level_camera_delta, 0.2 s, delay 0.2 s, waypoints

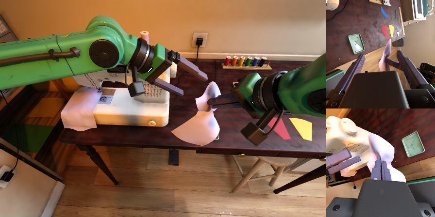R 132 282 271, -34 74 58, 69 62 -38, 2. L 73 256 316, 79 60 13, 61 -77 -18, 74. Camera 518, 0 74 67, 100 0 0

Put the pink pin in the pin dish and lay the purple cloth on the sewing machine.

R500501501500500499498 L505500495504495499500
